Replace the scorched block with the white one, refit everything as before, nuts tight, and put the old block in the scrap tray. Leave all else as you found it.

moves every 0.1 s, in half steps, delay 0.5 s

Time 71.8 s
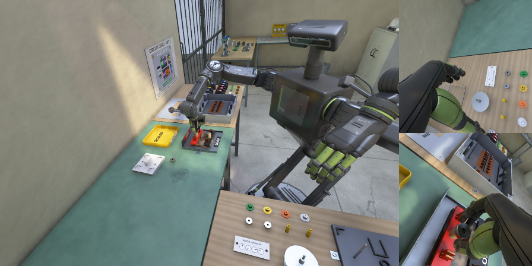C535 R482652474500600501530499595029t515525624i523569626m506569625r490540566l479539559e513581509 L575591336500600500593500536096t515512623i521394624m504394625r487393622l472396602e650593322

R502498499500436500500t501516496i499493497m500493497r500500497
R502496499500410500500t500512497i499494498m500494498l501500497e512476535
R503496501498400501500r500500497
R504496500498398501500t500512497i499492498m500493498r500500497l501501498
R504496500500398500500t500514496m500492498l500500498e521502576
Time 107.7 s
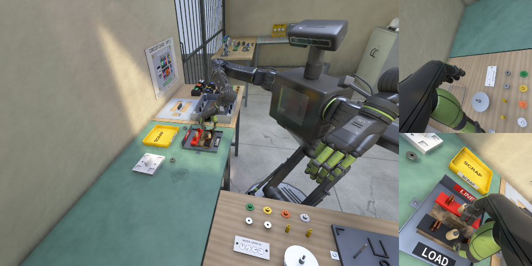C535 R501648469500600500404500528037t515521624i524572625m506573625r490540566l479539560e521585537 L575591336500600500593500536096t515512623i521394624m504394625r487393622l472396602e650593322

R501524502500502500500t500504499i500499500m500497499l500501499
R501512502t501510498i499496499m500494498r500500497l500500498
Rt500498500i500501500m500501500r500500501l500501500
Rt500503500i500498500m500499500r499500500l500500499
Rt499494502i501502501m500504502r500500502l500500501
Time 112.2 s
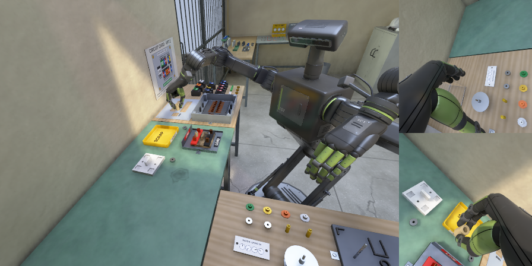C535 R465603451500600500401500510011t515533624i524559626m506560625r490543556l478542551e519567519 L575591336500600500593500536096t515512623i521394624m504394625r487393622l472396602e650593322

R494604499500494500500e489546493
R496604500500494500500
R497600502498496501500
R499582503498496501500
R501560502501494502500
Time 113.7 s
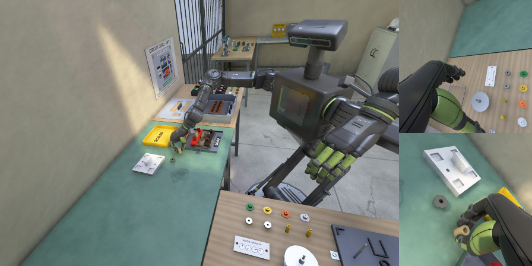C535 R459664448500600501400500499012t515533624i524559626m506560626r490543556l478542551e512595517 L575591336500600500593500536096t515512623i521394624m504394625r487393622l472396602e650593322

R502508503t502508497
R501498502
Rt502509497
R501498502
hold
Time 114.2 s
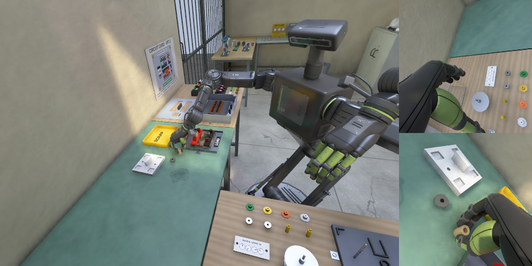C535 R459666448500600501400500499011t515533624i524559625m506560626r490543556l478542551e512595516 L575591336500600500593500536096t515512623i521394624m504394625r487393622l472396602e650593322

hold
hold
R502496503t501507499i499497499m500497499
Rt500502500i500499500m500499500
R499494503t500499500i500501500m500501500
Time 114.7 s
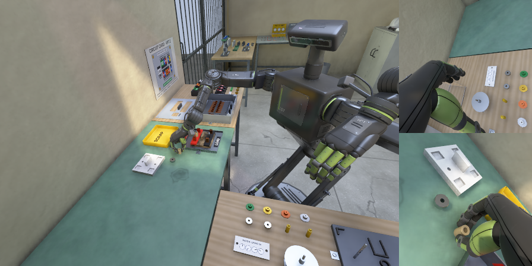C535 R459666448500600501400500499011t516533624i524559625m506560625r490543556l478542551e512595516 L575591336500600500593500536096t515512623i521394624m504394625r487393622l472396602e650593322

R499490503t500497500i500503500m500504500
R501472502t500495500i500507500m500507500
R502452503t500492500i500510500m500509500r500499502l500500503
R504428507500506500500t500496500i500507500m500506500r500498506l501498505
R511412514499512498500i499503500m500502500r500498505l501497506
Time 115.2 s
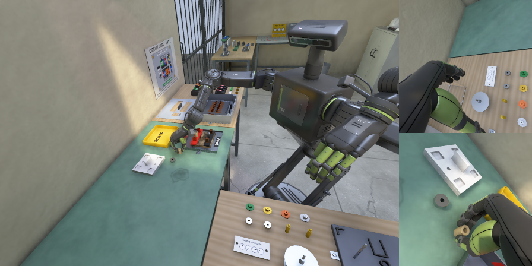C535 R459665448500600501400500499013t516532624i524560626m506560626r490543556l478542551e512595516 L575591336500600500593500536096t515512623i521394624m504394625r487393622l472396602e650593322

R523406526499512498500r500497504l500499503e513454525
R533408538500512500500r500498503l500500502e518452536
R545420554500514500500r500499503l500500502e523462549
R556440564500514500500e528474560
R564470573500512500500e531492570
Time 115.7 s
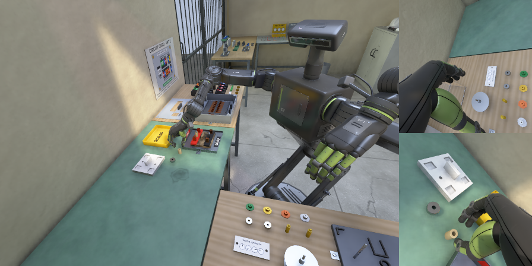C535 R459655448500600501400500501029t515525624i524569626m506569626r490542558l478542553e513590518 L575591336500600500593500536096t515512623i521394624m504394625r487393622l472396602e650593322

R565498575499512498500r500501501l500500501e532506572
R558538568499514498500r500501501e527518559
R546568552502514499500r500501501
R529572532502512499500r500500501l501499501
R511558514499512498500
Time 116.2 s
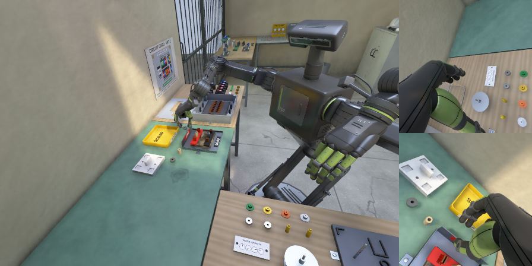C535 R471632461499600500401499515028t515526624i523569626m506569626r490539564l478540558e518580530 L575591336500600500593500536096t515512623i521394624m504394625r487393622l472396602e650593322

R505532504
R501510502
hold
hold
hold
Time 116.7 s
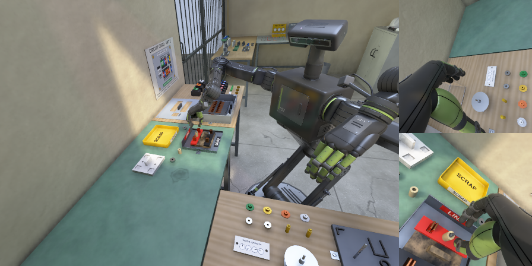C535 R483645475500600500404500527028t515526624i523569626m506568626r490540566l479539559e524585543 L575591336500600500593500536096t515512623i521394624m504394625r487393622l472396602e650593322

hold
R502508499
R502518499
R502528499
R503534501
R503530501
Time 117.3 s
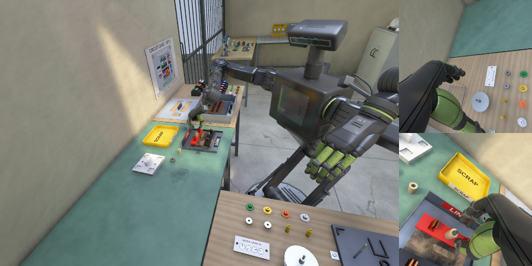C535 R483648475500600499404500529028t515526624i523569626m506568626r490540566l479539560e523587543 L575591336500600500593500536096t515512623i521394624m504394625r487393622l472396602e650593322

R501522502e497502495
R501510502
hold
hold
hold
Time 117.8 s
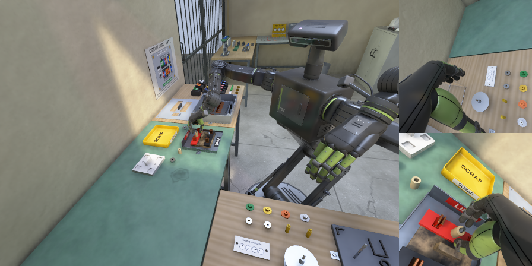C535 R483655475500600499404500529028t515526624i523569626m506568626r490540566l479539560e522589542 L575591336500600500593500536096t515512623i521394624m504394625r487393622l472396602e650593322

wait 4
Rt500504500i500494499m500494499
hold
Rt500504500i500494500m500494500
Rt499504500i500496500m500495500
Ri500496500m500496500
Rt500504500i500499500m500495500
Rt500504500m500500499
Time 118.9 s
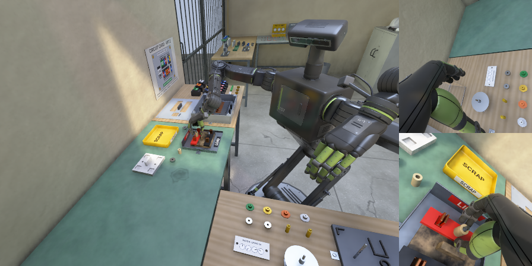C535 R483657475500600499404500529028t515526624i523569626m506568626r490540566l479539560e522590541 L575591336500600500593500536096t515512623i521394624m504394625r487393622l472396602e650593322

Rt500502499i500498499m500499499
Rt501506498i499495499m500497498r500501499l500500499
Rt501508497i499494498m500495498r500500497l500500497
R502488503l501500497
R502466503r500500497
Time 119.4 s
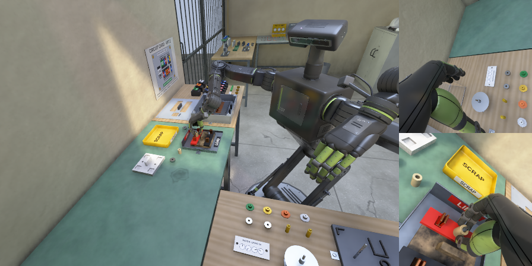C535 R483657475500600499404500529014t515532624i524562626m506560626r490540566l479539560e522590541 L575591336500600500593500536096t515512623i521394624m504394625r487393622l472396602e650593322

R503448501t501508498r500500497l501501497
R503438501
R501428502502488499500m500496499r500500497
R498416504502468499500t500509498i499494499r500500497l500500498
R491406505500454500500l500500498e534474540
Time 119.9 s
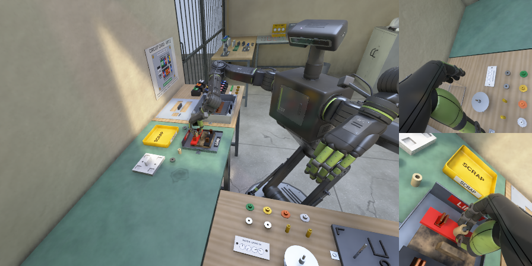C535 R483657475500600499404500529012t515533624i524561625m506559625r490540564l479539557e522589541 L575591336500600500593500536096t515512623i521394624m504394625r487393622l472396602e650593322

R486400508498450501500r499501497l500500498
R471406513501450502500t501510497i499494498l500501498
R449422520501448502500
R435464521500448500500m499495498r500501499l500501499
R432522523500448500500t501511497i499494498r500502499
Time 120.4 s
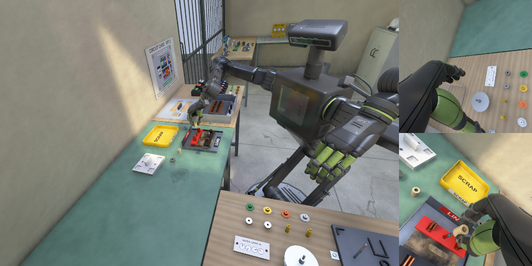C535 R483639475501600500402501518012t515533624i524561625m506559625r491540560l479540554e526584546 L575591336500600500593500536096t515512623i521394624m504394625r487393622l472396602e650593322

R441568522501448502500l500501499
R455590518501450502500t501511496
R471598513500450500500e492534498
R480602510500448500500e489534493
R487604506499448503500e485536488
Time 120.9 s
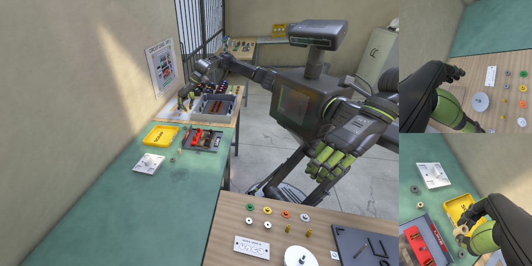C535 R472618478501600500405501469011t515534624i524561625m506559625r490541557l479541551e532582553 L575591336500600500593500536096t515512623i521394624m504394625r487393622l472396602e650593322

R491604505499448503500
R496590505501448502500
R499570503501448502500
R503544501498460501500
R503516501498482501500
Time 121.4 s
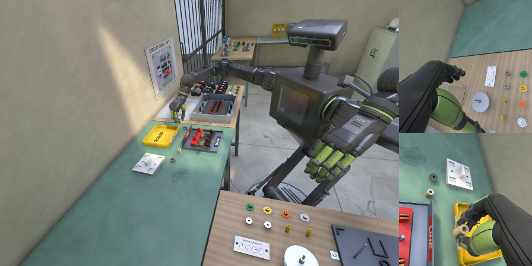C535 R461641482502600500430501428011t515534624i524561625m506559625r490543556l478542551e530591553 L575591336500600500593500536096t515512623i521394624m504394625r487393622l472396602e650592322

R503500501501496502500
hold
hold
R501500502
R501504502
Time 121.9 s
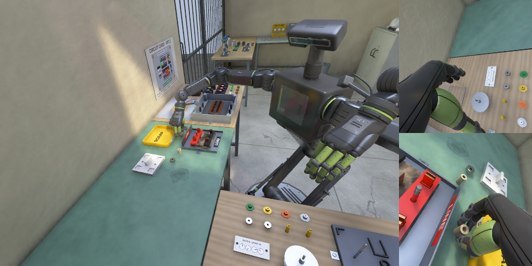C535 R459663482501600499469500405011t515534624i524561625m506559625r490543556l478542551e525602546 L575591336500600500593500536096t515512623i521394624m504394625r487393622l472396602e650593322

R503508501t501510497i499493497
R503508501
R503508501
R501510502
R501496502
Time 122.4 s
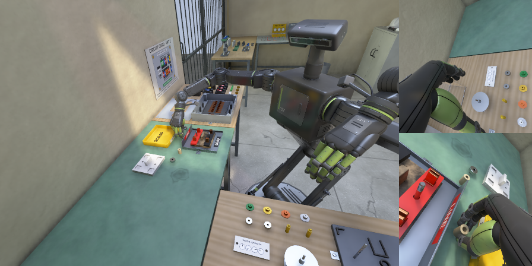C535 R459664482501600500471500404011t515534624i524561625m506559625r490543556l478542551e525602546 L575591336500600500593500536096t515512623i521394624m504394625r487393622l472396602e650593322

hold
hold
hold
R503498501
hold
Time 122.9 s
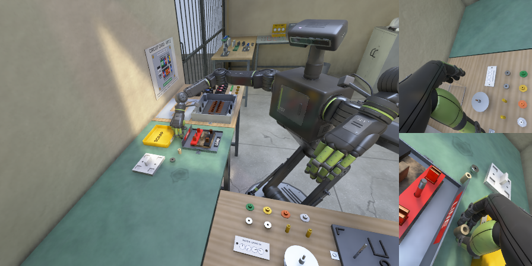C535 R459666482500600499471500404010t515534624i524560625m506558625r490543556l478542551e525603546 L575591336500600500593500536096t515512623i521394624m504394625r487393622l472396602e650593322

Rt501506498i499496499m500498499
R501496502t500501500i500499500m500499500
Rt500498500i500502500m500502500
R503494501t500496500i500504500m500504500
R503486501t500492500i500508500m500511500r500499502l500499501
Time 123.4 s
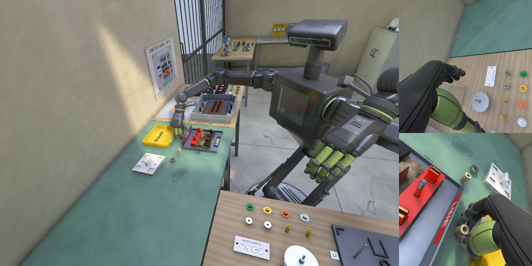C535 R459665482501600500471500404010t515534624i524560625m506558625r490543556l478542551e525603546 L575591336500600500593500536096t515512623i521394624m504394625r487393622l472396602e650593322

R501468502t500486500i500515500m500517500r500497503
R503446501500508500500i500511500m500513500r500498506l501498505
R511424498500532500500t500493500r500499504l501499504
R523412500500550500500i499501500m501502500r500500503l501498504
R541410498500556500500r500500502l500499505
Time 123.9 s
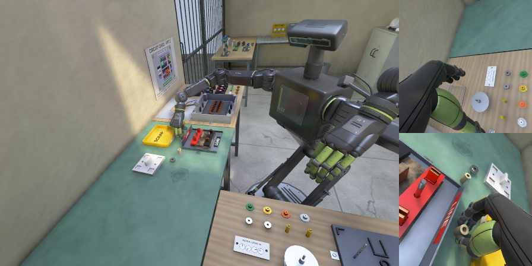C535 R459665482501600500471500404017t515531624i524563625m506561625r490543556l478542551e525603546 L575591336500600500593500536096t515512623i521394624m504394625r487393622l472396602e650593322

R559418497500558500500r500500502e539464540
R576432493499560498500r500500502e538470535
R586448491499560498500r500500502
R594468492499558498500r500500502
R598488491499558498500r500500502
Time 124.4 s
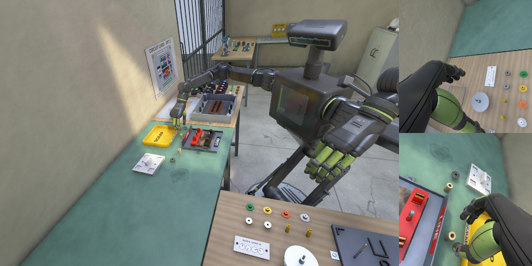C535 R462647482501600500447500415042t514518624i524575625m506576625r490540562l479539556e529596552 L575591336500600500593500536096t515512623i521394624m504394625r487393622l472396602e650593322

R598512491499560498500
R589536492499560498500
R571564494501558497500
R550576497501558497500e451500451
R527568498501558497500e445498442
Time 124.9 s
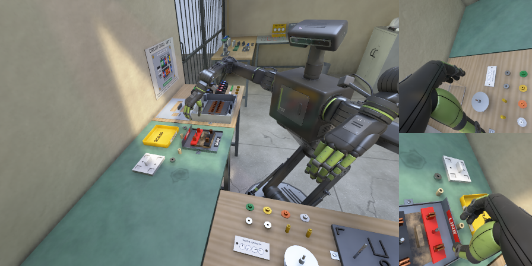C535 R482633481500600500413500452043t515518624i524575625m507576625r490540565l478539559e539590561 L575591336500600500593500536096t515512623i521394624m504394625r487393622l472396602e650593322

R511548498501550497500
R504524500499528498500
R501506502
R501498502500500500500
hold
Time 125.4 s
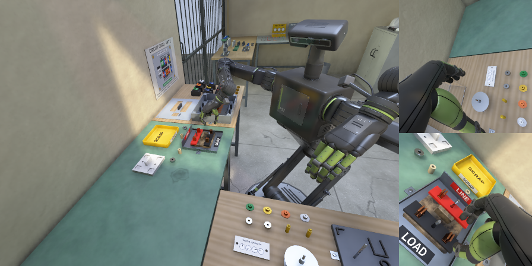C535 R504647479500600500401500511043t515518624i524575625m507576625r490540566l478539560e532590555 L575591336500600500593500536096t515512623i521394624m504394625r487393622l472396602e650593322

R501500502
R501506502
R501510502
R501508502
R501508502
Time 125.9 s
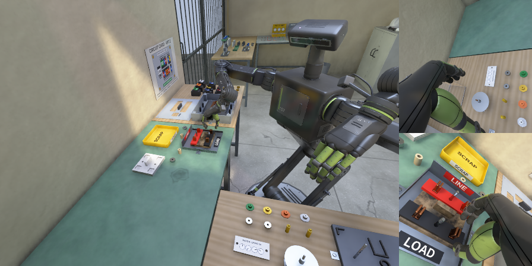C535 R504652479500600500404500529043t515518624i524575625m507576625r490540566l478539560e526591548 L575591336500600500593500536096t515512623i521394624m504394625r487393622l472396602e650593322

R501510502
R499510503
R499508503
R501508502
R500508500
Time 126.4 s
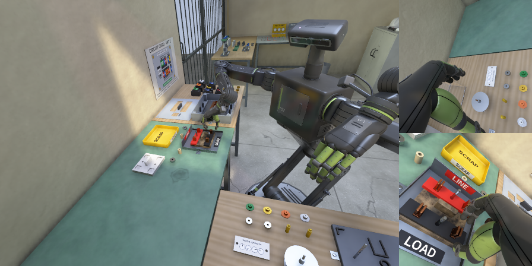C535 R504653479500600500404500528043t515518624i524575625m507576625r490540566l478539560e526591548 L575591336500600500593500536096t515512623i521394624m504394625r487393622l472396602e650593322

R500508500
R501510502
R501510502
R501508502
R501508502
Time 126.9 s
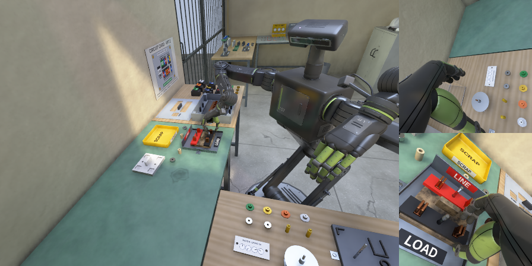C535 R504657479500600500404500528043t515518624i524575625m507576625r490540566l478539560e526593548 L575591336500600500593500536096t515512623i521394624m504394625r487393622l472396602e650593322

R501510502
R501510502
R499508503
R499508503
R501508502
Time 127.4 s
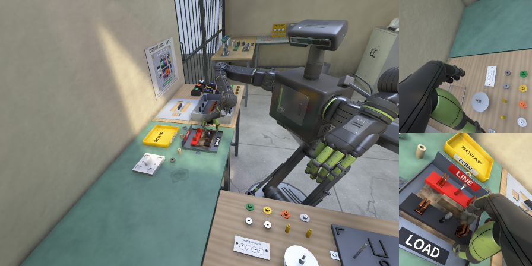C535 R504659479500600500404500528043t515518624i524575625m507576625r490540566l478539560e525594547 L575591336500600500593500536096t515512623i521394624m504394625r487393622l472396602e650593322

R501510502
R501510502
R501498502i500501501
Rm500501501
hold
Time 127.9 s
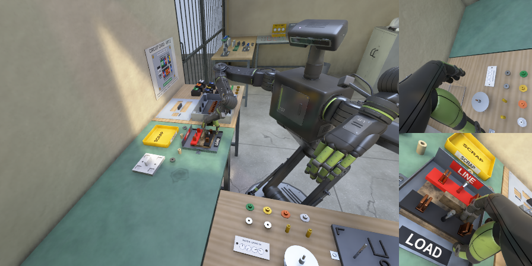C535 R504662479500600500404500528043t515518624i523575625m507576625r490540566l478539560e525596547 L575591336500600500593500536096t515512623i521394624m504394625r487393622l472396602e650593322

hold
hold
hold
R501500502t500504501i500494500m500495500
hold
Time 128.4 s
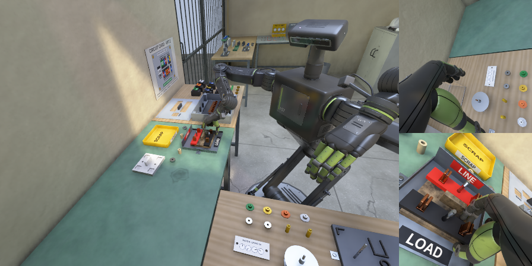C535 R504663479500600500404500528043t515518624i523575626m507576625r490540566l478539560e525596547 L575591336500600500593500536096t515512623i521394624m504394625r487393622l472396602e650593322

Rt500505500i500494500m500495500
Rt500505500i500493500m500495500
Rt500506500i500493500m500495500
Rt501500500i500498499m500498500
Rt501513497i499492498m500495498r500500499l501500499
Rt502526491i498486495m499489495r500500497l501500497
R503496501t503534487i498482495m499485494
R504484502494500501500i498482494m499485494r500500497
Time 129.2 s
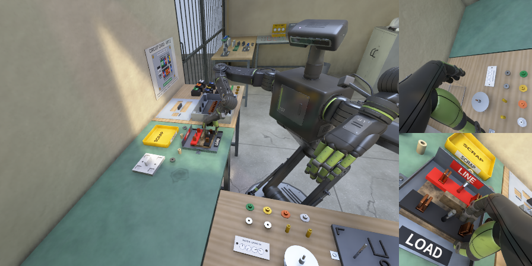C535 R504663479500600500404500528033t515523625i524571626m506571625r490540566l478539560e525596547 L575591336500600500593500536096t515512623i521394624m504394625r487393622l472396602e650593322

R502468503489500502500t503533488i498481494m499484494r500500497l501500497
R501452502492500502500i498480494
R501442502r500500497
R501436502t503533487m500484494r500500497l500500498
R500434500
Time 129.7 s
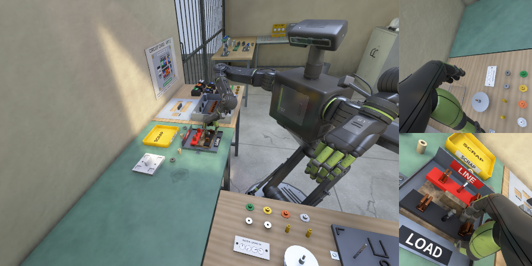C535 R504662479500600499404500528028t515526624i524569626m506569625r490540563l479539557e525596547 L575591336500600500593500536096t515512623i521394624m504394625r487393622l472396602e650593322

R500432496e502468496
R500428488t504533487r500501498l500501499e497462488
R501426476
R500428462
R500436446t505533487i497482494r499501499l500501499
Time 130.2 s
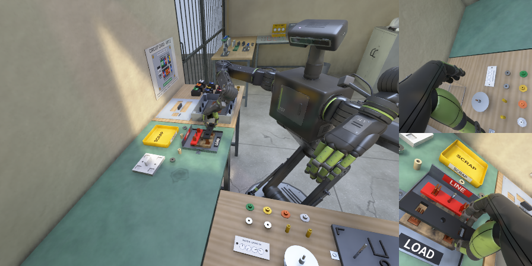C535 R504648480499600495404500528028t514525624i524568626m506568625r491540559l479539554e529592551 L575591336500600500593500536096t515512623i521394624m504394625r487393622l472396602e650593322

R500448434
R500462425e468462421
R502474419497500499500i498481494r500502499l500501499e477452418
R501486417e484454416
R501498417e482472414
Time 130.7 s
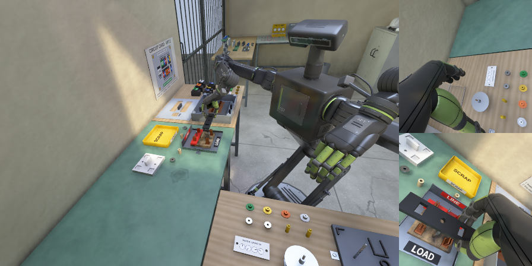C535 R504629473498600495404500529028t514525624i524568626m507568625r491541557l479540552e527583546 L575591336500600500593500536096t515512623i521394624m504394625r487393622l472396602e650593322

R502510419e481490413
R501518422
R502528423
R501536426
R501544433
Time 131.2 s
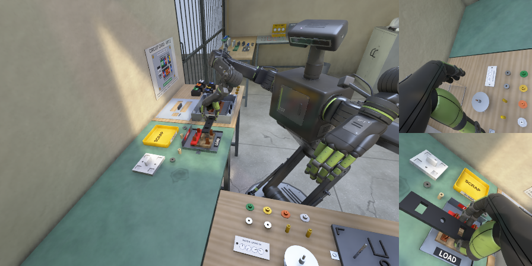C535 R504621453499600495404500529028t515525624i524568626m507568625r490542556l478541551e519571525 L575591336500600500593500536096t515512623i521394624m504394625r487393622l472396602e650593322

R502552438
R501558445e498530436
R501564452e500530443
R501570460
R502574468e496556460
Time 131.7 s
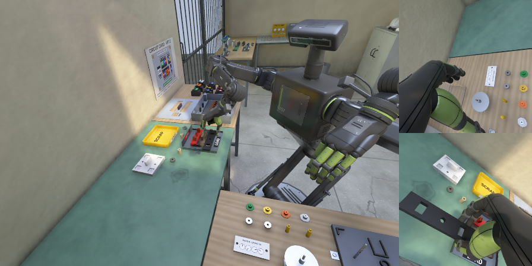C535 R504629428499600495404500529028t515525624i524568626m507568625r490543556l478542551e515572501 L575592336500600500593500536096t515512623i521394624m504394625r487393622l472396602e650593322

R502576477
R501576486
R501564494
R503550498
R503530501
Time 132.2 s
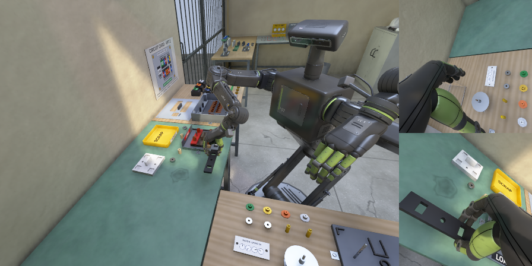C535 R504647414498600495404500529028t515525624i524568626m507568625r490543556l478542551e514581484 L575591336500600500593500536096t515512623i521394624m504394625r487393622l472396602e650593322

R501514502
hold
hold
R502498503
R502500503
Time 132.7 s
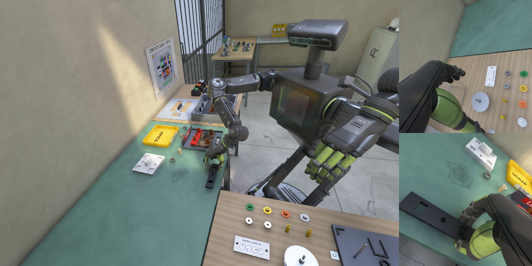C535 R504664411498600495404500529028t515525624i524568626m507568625r490543556l478542551e514594478 L575591336500600500593500536096t515512623i521394624m504394625r487393622l472396602e650592322

R499506503
R499508503
R501508502
R501498502
hold
hold
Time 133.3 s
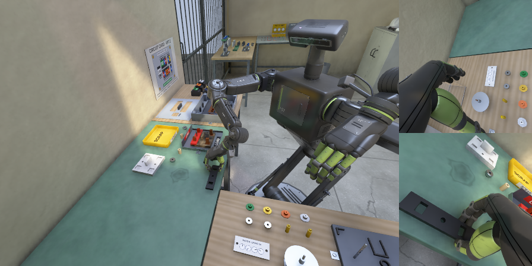C535 R504667411498600494404500529028t515525624i524568626m507568625r490543556l478542551e514596478 L575591336500600500593500536096t515512623i521394624m504394625r487393622l472396602e650592322

R502498503
hold
hold
Rt503524492i498487496m499489496
R502496503t501507498i499496499m500497499
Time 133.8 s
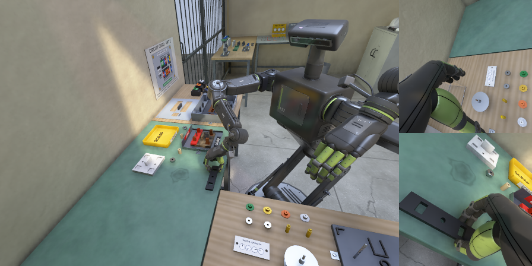C535 R504668410498600494404500529028t515525624i524568626m507568625r490543556l478542551e514596478 L575591336500600500593500536096t515512623i521394624m504394625r487393622l472396602e650592322

R502494503t500499500i500501500m500501500
R501490502t500497500i500504500m500504500
R501480502t500495500i500505500m500505500
R499466503t500492500i500508500m500509500r500497503l500499501
R498440508t500495500i500505500m500505500r500498506l501498505
R498416515502500499500t500498500m500502500r500499505l500498504
R493404530r500500503e499440533
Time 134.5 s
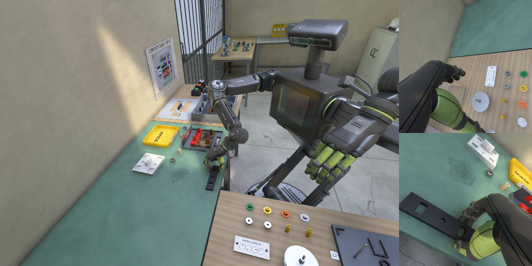C535 R504668411498600494404500529031t515523624i524569626m507569625r490543556l478542551e514596478 L575591336500600500593500536096t515512623i521394624m504394625r487393622l472396602e650592322

R489406547r500500502l500499505
R487414562502500499500i500499499r500500502
R482424574r500500502
R480436585r500500502
R478448591502500499500r500500502e508470589
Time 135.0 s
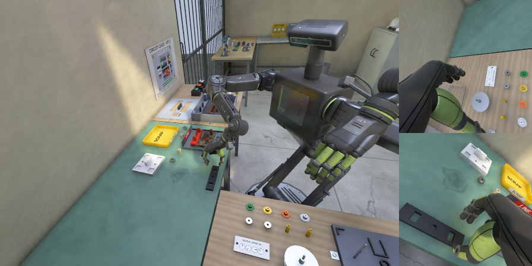C535 R503655412498600495404500529045t515517624i524577626m507577625r490541561l478540554e513590481 L575591336500600500593500536096t515512623i521394624m504394625r487393622l472396602e650592322

R477460596r500500502
R478470601503500501500
R477482604
R475492605503500501500
R474508603e532518593
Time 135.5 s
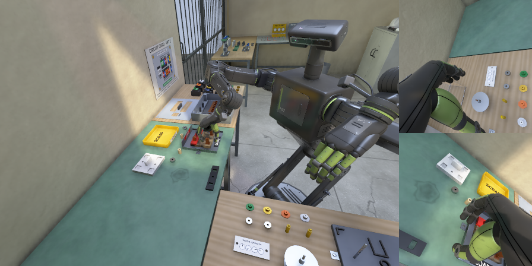C535 R500634427499600495404500529044t515517624i524575625m507576625r490541563l478539559e513577500 L575591336500600500593500536096t515512623i521394624m504394625r487393622l472396602e649593322

R476522602502500499500e537524590
R479538595502500499500e538536585
R481554587503500501500e537540571
R485570571503500501500e531538554
R489580554
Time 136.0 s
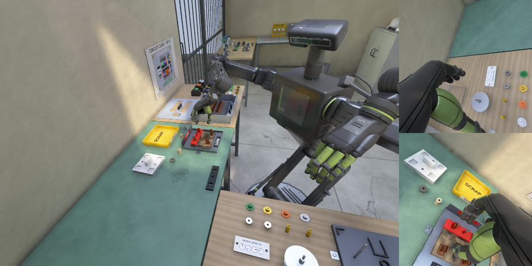C535 R493626454499600497404500529044t515517624i524575625m507576625r490541565l478539559e518577528 L575591336500600500593500536096t515512623i521394624m504394625r487393622l472396602e650593322

R494574532502500499500
R498558513
R499530503
R501508502
hold
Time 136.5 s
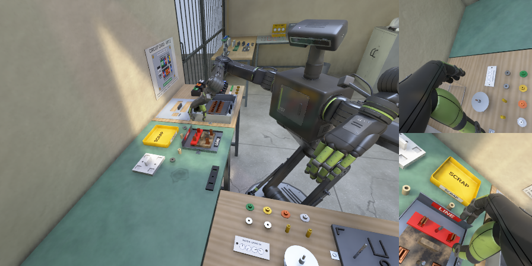C535 R487637479500600498404500528044t515517624i524575625m507576625r490541565l478539559e528586550 L575591336500600500593500536096t515512623i521394624m504394625r487393622l472396602e650593322

hold
R500500500
R500506500
R500510500
R502510499
